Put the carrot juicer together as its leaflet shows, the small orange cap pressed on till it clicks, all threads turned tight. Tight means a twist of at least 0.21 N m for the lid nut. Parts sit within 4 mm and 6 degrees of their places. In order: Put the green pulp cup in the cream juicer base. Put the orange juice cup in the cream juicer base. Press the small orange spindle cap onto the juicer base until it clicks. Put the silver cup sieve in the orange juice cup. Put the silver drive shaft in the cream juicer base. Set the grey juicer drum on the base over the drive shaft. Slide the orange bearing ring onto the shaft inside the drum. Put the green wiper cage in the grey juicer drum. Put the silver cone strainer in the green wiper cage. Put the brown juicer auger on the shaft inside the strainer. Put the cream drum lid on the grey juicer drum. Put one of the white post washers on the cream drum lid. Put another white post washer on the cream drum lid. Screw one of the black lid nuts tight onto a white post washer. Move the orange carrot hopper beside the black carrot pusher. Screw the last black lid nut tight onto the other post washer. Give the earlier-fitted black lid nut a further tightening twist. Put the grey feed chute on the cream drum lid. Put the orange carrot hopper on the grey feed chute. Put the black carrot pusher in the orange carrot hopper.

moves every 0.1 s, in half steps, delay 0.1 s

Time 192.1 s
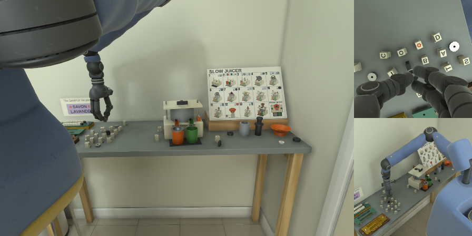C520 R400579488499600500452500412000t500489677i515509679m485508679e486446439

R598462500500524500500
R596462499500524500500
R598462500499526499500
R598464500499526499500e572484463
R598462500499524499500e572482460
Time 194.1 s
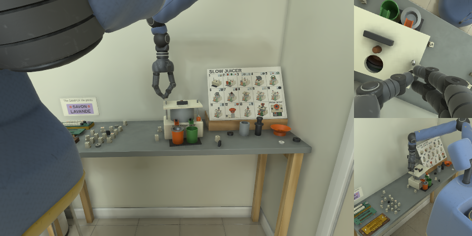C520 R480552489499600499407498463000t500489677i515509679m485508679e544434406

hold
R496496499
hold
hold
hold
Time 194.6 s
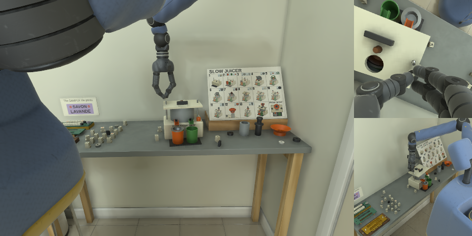C520 R480552489499600499407498463000t500489677i515509679m485508679e544433406

R502498486
R506502476501500499500e515500487
R506508473e518504486
R503512479e512508492
R500514489
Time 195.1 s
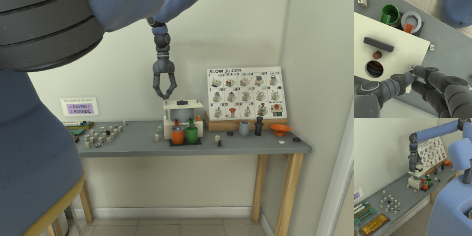C520 R482553486499600500407499463000t500489677i515509679m485508679e546433404

R497510497
R497504500
hold
hold
hold
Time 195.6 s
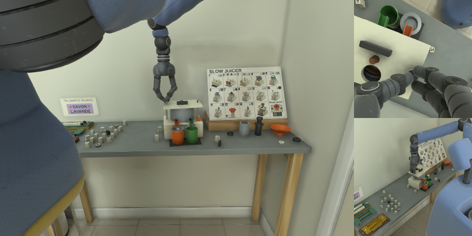C520 R482555485499600500407499463000t500489677i515509679m485508679e547434404

Rt500513494i500489495m500490495
Rt500505496i500497497m500498497
Rt500495499i500505499m500506499
Rt500492500i500508500m500509500
Rt500491501i500508500m500510501
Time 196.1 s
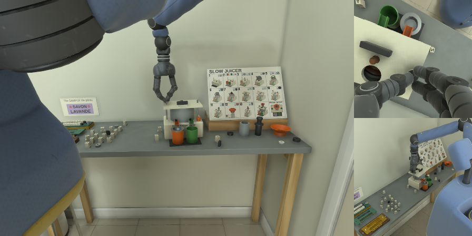C520 R482555485499600500407499463000t500489676i515510678m485509677e547434404

Rt500495501m500506501
Ri500502500m500502500
hold
R500488497
R507472495
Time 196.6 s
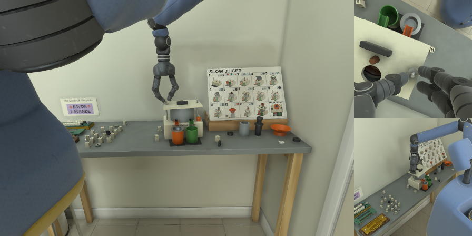C520 R482555485499600500407499463014t500481677i515518678m485517678e547434404

R532464489
R570470480
R598482473e554498441
R608490471e554498438
R606496470
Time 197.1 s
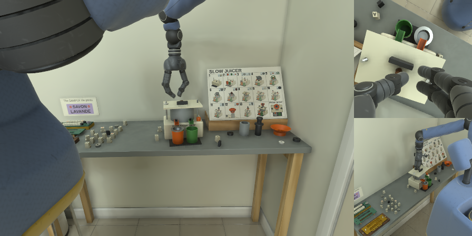C520 R498549481499600500407499463014t500481677i515518678m485517678e555432394

R606502470
R606508470
R605516471e545520449
R603526470e539520452
R602530472e538526456
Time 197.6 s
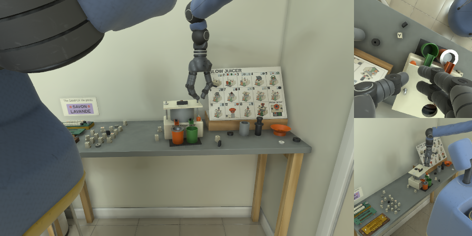C520 R527552474498600500407499463014t500481677i515518678m485517678e569435379

R599536472e536532457
R601540473e534532460
R599544472e531534463
R599544472e530534465
R596544472e530540465
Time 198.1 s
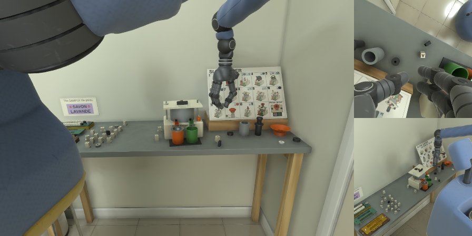C520 R554563467498600500407498463014t500481677i515518678m485517678e578442367

R598544473e532556465
R598542473e530558468
R599544472e524548471
R598544473
R597542475501500496500e519550479
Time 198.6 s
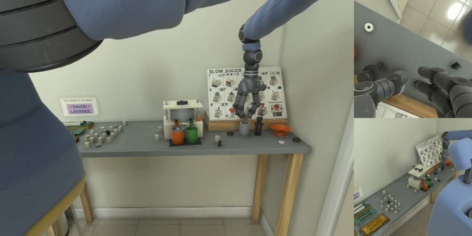C520 R581576460498600500407498463014t500481677i515518678m485517678e586453357

R598542473e518552481
R598544470e512540487
R599544472e511544488
R595542473e511554491
R582536475e506544503
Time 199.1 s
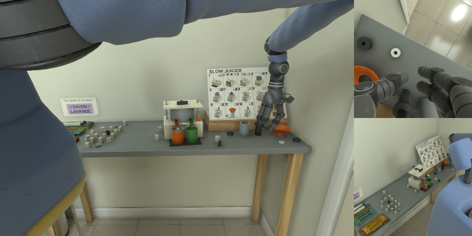C520 R607588454499600500407499463014t500481677i515518678m485517678e590464352

R563526482
R536512490
R513502495
hold
R496496499
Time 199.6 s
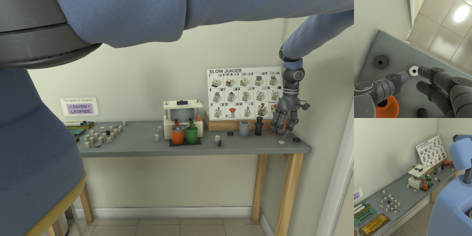C520 R620594451499600500407500463014t500481677i515518678m485517678e591470351

hold
hold
hold
R496496499
hold
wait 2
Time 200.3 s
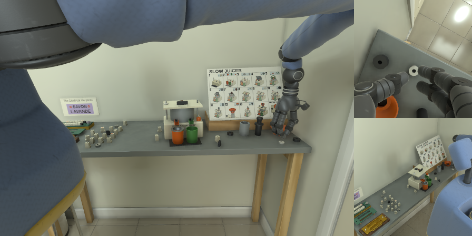C520 R619594451500600500407500463014t500481677i515518678m485517678e591470351

R496514499
R496532499499498501500
R496536499
R497526500500500500500
hold
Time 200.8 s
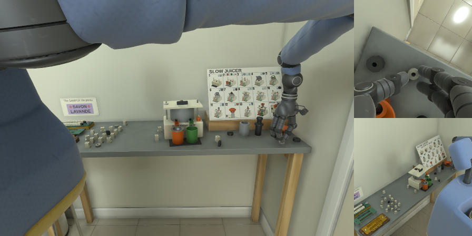C520 R619600451499600499408499462014t500481677i515518678m485517678e591472353

R497500497
hold
Rt500505500i500496500m500496500
Ri500495500m500495500
Rt500506500i500495500
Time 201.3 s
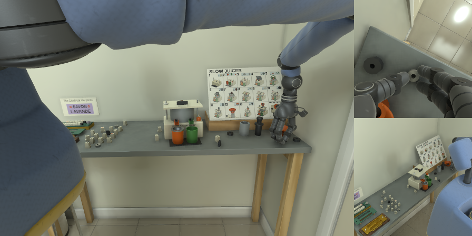C520 R619601451499600500407499462010t500483677i515516678m485516678e591473353

Rt500505500i500495500m500495500
Rt500505500i500495500m500495500
Rt500505500i500495500m500495500
Rt500503499i500498499m500498499
Rt500506496i500495497m500496497
